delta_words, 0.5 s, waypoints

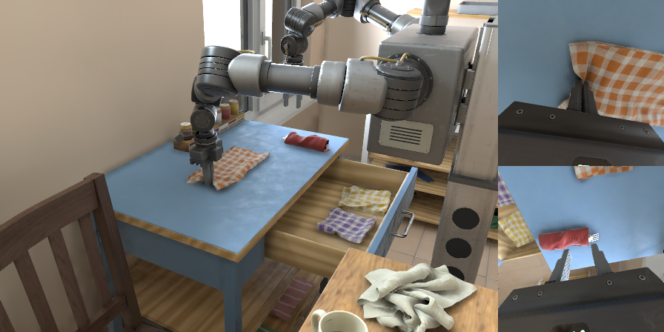R 153 465 1508, 1 100 1, -87 0 49, 38. L -129 612 1200, 2 100 4, 50 -5 86, 3. Base. Camera 1385, 0 43 90, 100 1 0

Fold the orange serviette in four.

R right 0 L right 6 up 34 away 12 tipaway 0 close 3 B500500500
